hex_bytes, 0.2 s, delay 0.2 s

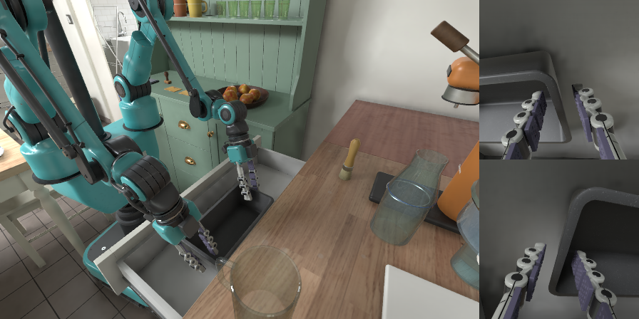R -91 504 312, 32 95 -2, 57 -18 80, 36. L 31 504 539, 21 91 -35, 57 17 80, 36. Camera 1328, -1 58 82, 100 1 0

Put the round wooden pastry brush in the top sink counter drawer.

81E80B6BC80980E800B0E7C67FE6C87D37C97DF7BD
